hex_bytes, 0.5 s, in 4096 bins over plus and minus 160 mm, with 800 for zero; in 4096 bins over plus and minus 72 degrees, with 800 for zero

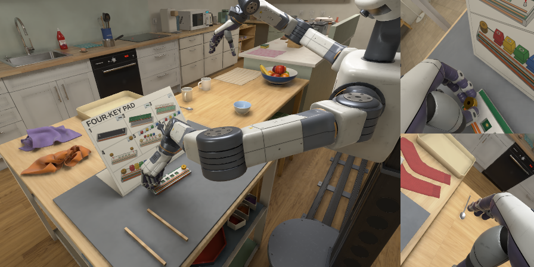R 93 231 1065, 0 100 0, -83 0 56, 96, tips 15 -12 123, 21 106 124, 4 106 125, -13 107 122, -28 104 102. L -183 587 607, 0 100 0, 83 0 56, 12, tips 16 -34 124, 23 -61 125, 6 -61 125, -10 -40 63, -21 -39 57. Base. Camera 633, -1 53 85, 100 3 0

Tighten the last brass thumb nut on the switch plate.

8008008008008008000008008008008008008008008008008008008008008008007E88047FF7FE800DF1FED7E885182480C7D180E8057DC8148017F97CC8017F17D3800800800
